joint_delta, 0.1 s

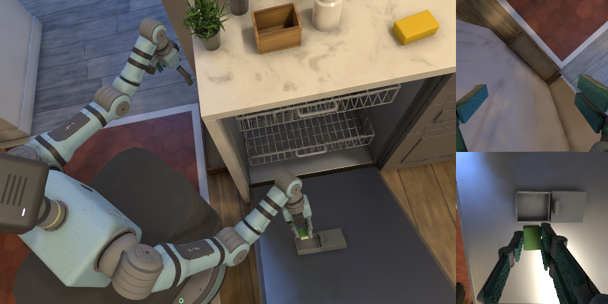R joints 29 17 70 -12 -111 119, 382 -425 474, -25 -41 -88, 75 -65 9, 26. L joints 69 0 46 0 -115 0, 552 213 659, 0 0 -100, 0 100 0, 120. Torso joints 25. Camera 205 -493 1640, 20 35 -91, 60 -78 -17

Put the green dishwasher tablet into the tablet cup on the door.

R507494467496526507495 L499500497500503500500
